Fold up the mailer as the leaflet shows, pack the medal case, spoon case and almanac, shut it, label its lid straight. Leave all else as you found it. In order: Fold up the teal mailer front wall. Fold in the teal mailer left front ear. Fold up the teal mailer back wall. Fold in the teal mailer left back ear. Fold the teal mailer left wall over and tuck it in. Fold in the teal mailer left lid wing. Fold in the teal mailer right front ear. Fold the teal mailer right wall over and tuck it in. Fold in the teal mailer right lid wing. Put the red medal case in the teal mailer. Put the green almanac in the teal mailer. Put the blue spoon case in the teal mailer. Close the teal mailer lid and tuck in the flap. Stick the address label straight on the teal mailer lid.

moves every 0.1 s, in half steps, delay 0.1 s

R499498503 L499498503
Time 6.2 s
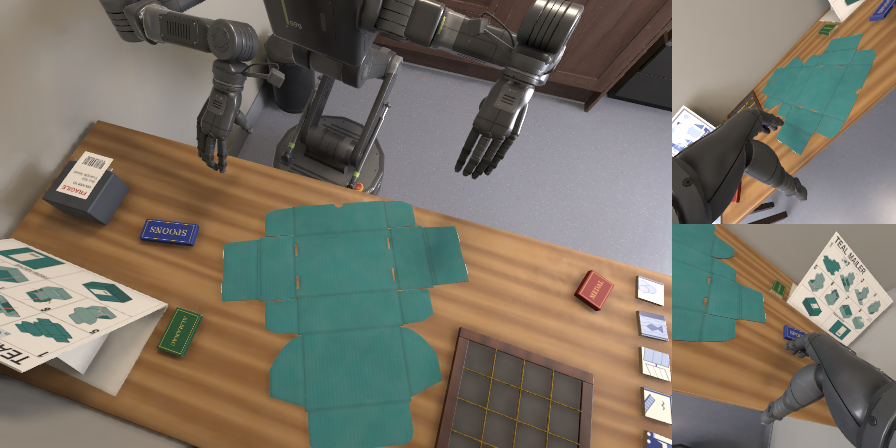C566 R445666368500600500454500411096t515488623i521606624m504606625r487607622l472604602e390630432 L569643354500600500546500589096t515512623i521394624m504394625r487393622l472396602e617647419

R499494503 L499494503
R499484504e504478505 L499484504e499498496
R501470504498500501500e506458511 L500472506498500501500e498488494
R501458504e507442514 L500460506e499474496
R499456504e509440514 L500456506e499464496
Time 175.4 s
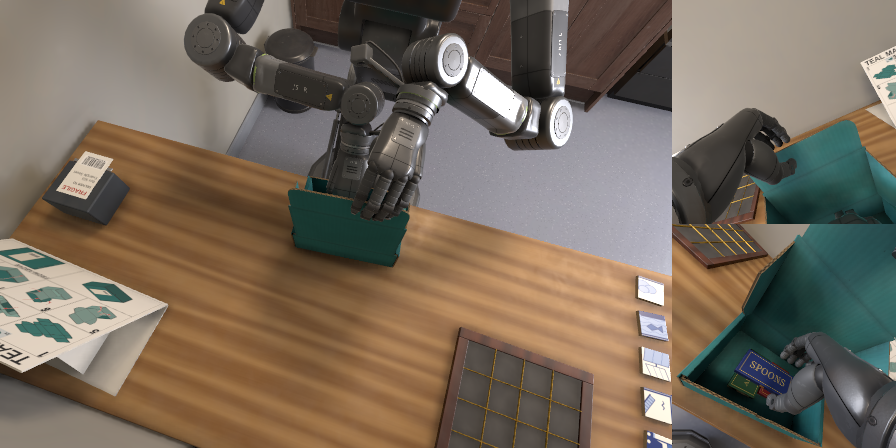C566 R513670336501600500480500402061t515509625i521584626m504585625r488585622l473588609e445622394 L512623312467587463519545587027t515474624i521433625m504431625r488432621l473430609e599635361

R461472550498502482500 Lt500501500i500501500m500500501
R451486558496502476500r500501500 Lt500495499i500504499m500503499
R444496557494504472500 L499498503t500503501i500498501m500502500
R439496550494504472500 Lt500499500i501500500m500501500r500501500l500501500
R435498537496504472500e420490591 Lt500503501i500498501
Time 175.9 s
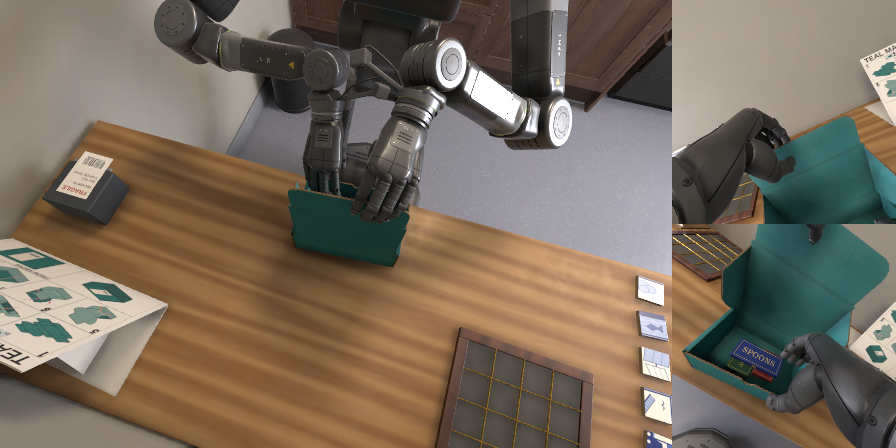C566 R502665349520598495477500403062t515508625i521585626m504585625r488586622l473588609e429623407 L512624312467587464520544588022t515471624i521434625m504433625r488432621l473430609e599635362

R430498524497502474500t500499500i500501500m500501500l500501500 Lr500501500l500502500
R427500505495504474500 L501500502t500497500i500502500m500501500r500501500
R429502492494504472500r500501500 Lt500499500i500502500m500502500r500502500l500502500
R438502476494506472500 Lt500497500i500503500m500501500
R451502465495506474500 Lt500494499i500504499m500502500r500502500l500502500
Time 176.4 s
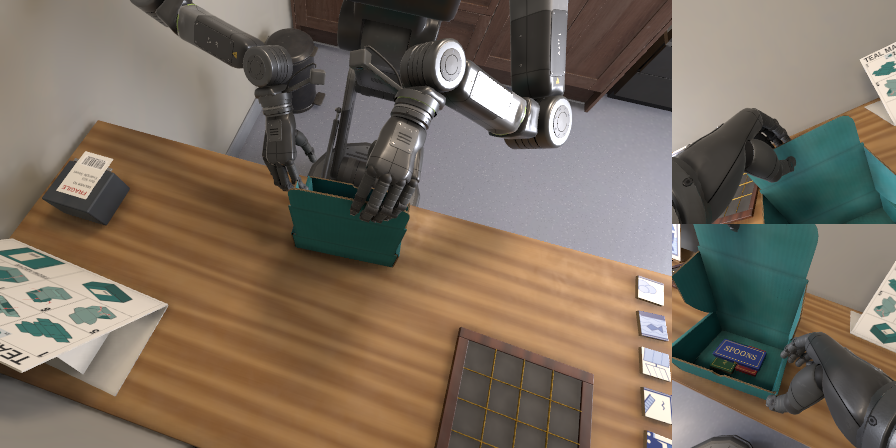C566 R485665351543590490475502403064t515508625i521586626m504586625r488586622l473589609e411619430 L512625313467587464520544588020t515470624i521435626m504434625r488434621l473432609e600635362

R472506459496506476500 Lt499500500i500501500m500501500
R491512463497504480500 L503500501t500497499i500503499m500502499r500502500l500502500
R504516475498502488500 Lt500502501i500499500m500502500
R507516491498502494500 L503500503t500499500i500501500m500501500r500502500l500502500
R506516500 Lt501493498i500503499m500501500
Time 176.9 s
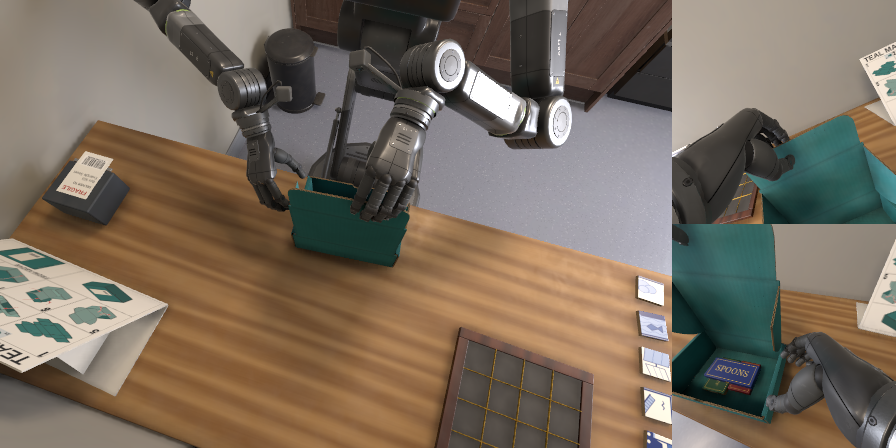C566 R481667342557581486472503404064t515508625i521586626m504586625r488587622l473589609e410619434 L512625312467587464520544588015t515468624i521438625m504437625r488437621l473435609e600636362

R507518502 Lt500501500i500499500r500502500l500502500
R506518500500500500500 L501498504t500497500i500501500m500501500
R506518500e504504494 Lt499503501i500499501m500501500l500502500
R506518500 Lt500499500r500501500l500501500
R504514501 Lt501492498i500504499m500503500r500504500l500504500
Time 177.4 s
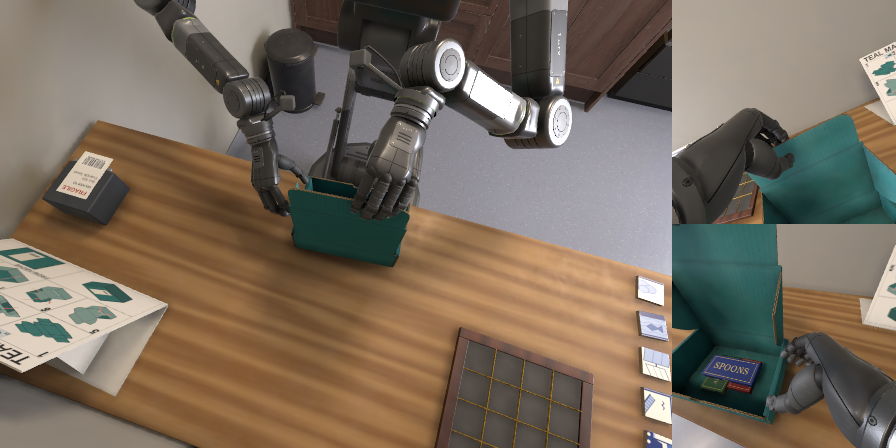C566 R482673342557581486471503404064t515507625i521586626m504586625r488587622l473589609e412622433 L512625313467587464520544588012t515466624i521439625m504438625r488439621l473438609e600636363

R505514502 Lt500497500i500504500m500504500l500504500
R508516504 L503500501t500499501i500504500m500504500r500504500l500505500
R508516504t498502500 Lt499501501i500503500m500504500r500504500l500505500
Rt497502500 Lt500498501i500505500m500504500r500504500l500505500
Rt496502500 Lt500502500m500504500r500505500l500500499
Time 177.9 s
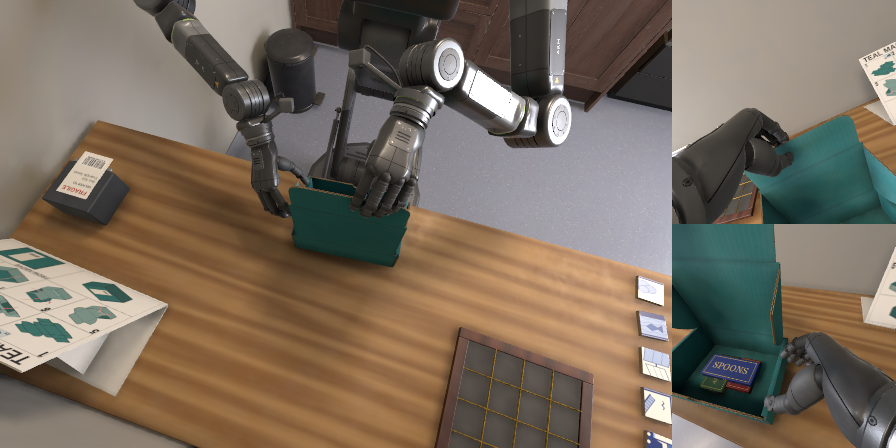C566 R482673342558580486472504404065t518506624i521586626m504586625r488587622l473589609e412622433 L512625313467587464520544588004t515462624i521444625m504443625r488445621l472444609e600636363

Li500502500m500504500l500499500
Rt495502500 Li500499500m500504500
Rt495503500 L503500501498500501500t500488497i500505498m500501499r500502500
Rt494503500 L503500503494500502500t502479493i499511496m500502498r500502500l500501500
L506504511484500504500t503474489i499514494m500504496r501504498l500502499
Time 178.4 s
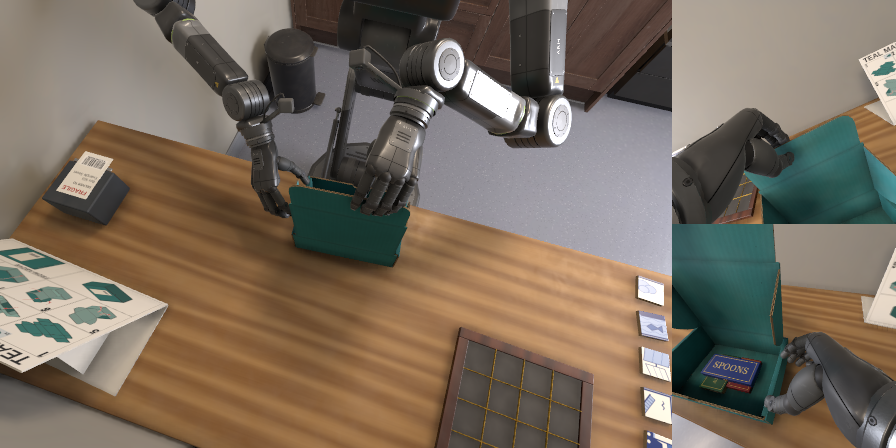C566 R482673342558580487472504404065t517506624i521586626m504586625r488587622l473589609e412622433 L512625313467587463520545587000t515462624i521446625m504447625r487448622l472443609e600636363

Rt494503500 L509508518475498507500t502477490m500506497r501506497
Rt493504500 L510516522467498508500i498515494
L510526522465500509500e539532548
L509538512462500507500l501501500e538532552
Rt493503500 L505554496462498507500e529536557
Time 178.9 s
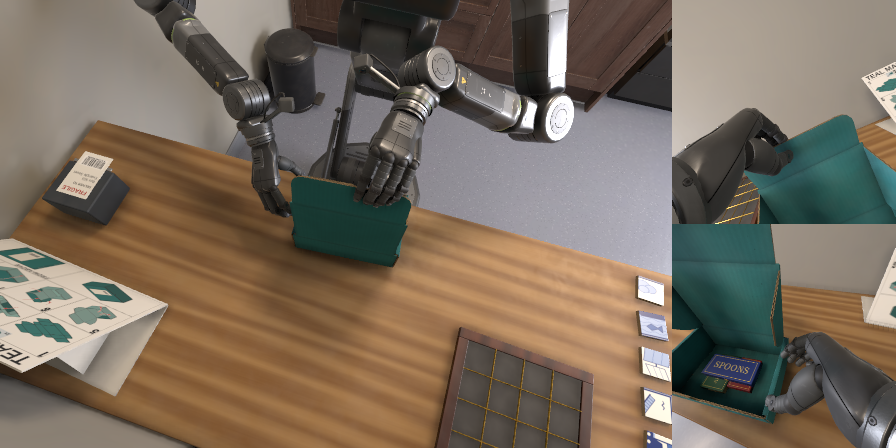C566 R482673342558580486472504404064t516508624i521586626m504586625r488587622l473589609e412622432 L513626318462572442516567572000t516459623i519446626m503447624r487448622l472444609e606642370

Rt493502500 L500570477467498508500t502478491i501515494m501505498r501504498e519536557
Rt493501500 L498582458470498507500e505532549
L493584447472498506500e491528539
L493580445479498506500t502477489i500513494r501506498e480524527
L494576449485500505500i500511495m501505497r501505498e476518515
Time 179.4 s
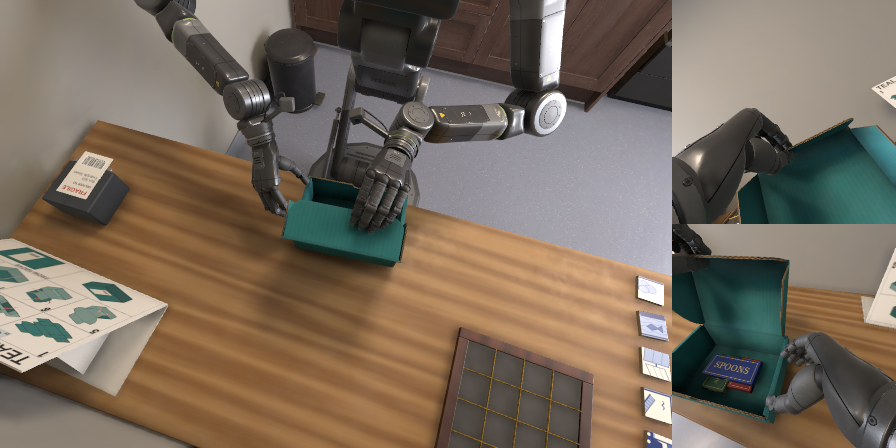C566 R482673342558580486472504404064t516507625i521586626m504586625r488587622l473589609e412622432 L511640310459549423511587549000t515460624i520447625m504445625r487446623l473445609e610649382

Rt493502500 L494578453491500503500e473512508
L494572462494500502500e475508503
L497556474
Rt492502499 L500538487503502503500t503476489i500513495m500509497r501507497
hold
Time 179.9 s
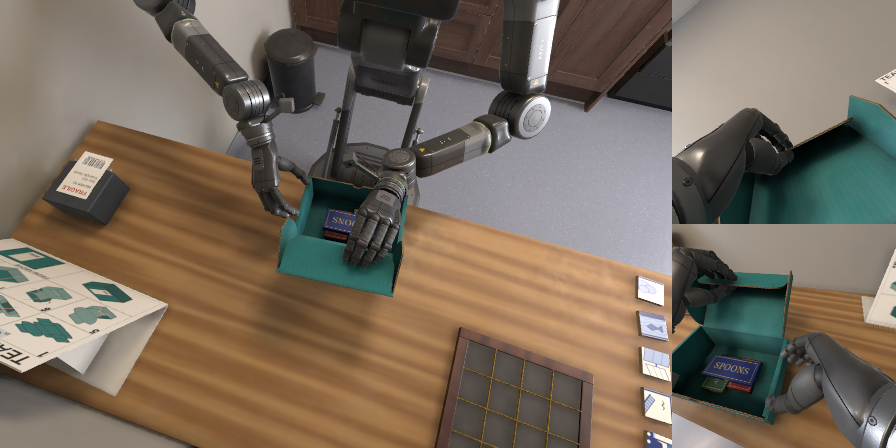C566 R482673342558580487472505404065t515506625i521586626m504586625r488587622l473589609e412622432 L509653300458540418509591539000t516459624i520446626m505443625r487444623l473445609e603652383

Rt492503499 L505508507506502500500
L505494515510500498500
Rt492504500 L509476524516500498500
L510456534523500498500
L513444540528500496500e526486490
